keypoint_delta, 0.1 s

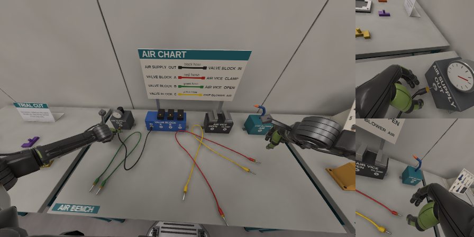R 390 427 286, 0 100 1, 54 -1 84, 28, tips 15 25 124, 24 68 126, 6 68 125, -10 40 66, -22 39 60. L -385 585 470, 28 73 62, 95 -32 -5, 34, tips 13 -18 125, 24 -67 125, 6 -67 125, -10 -40 66, -21 -39 59. Base. Camera 629, 0 70 71, 100 0 0

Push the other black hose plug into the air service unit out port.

R499500500499499496503499503t500500500i500500500m500500500r500500500l500500500 L502506488488491516502486515t501493500i499500500m500500500r500500500l500500500 B500500500
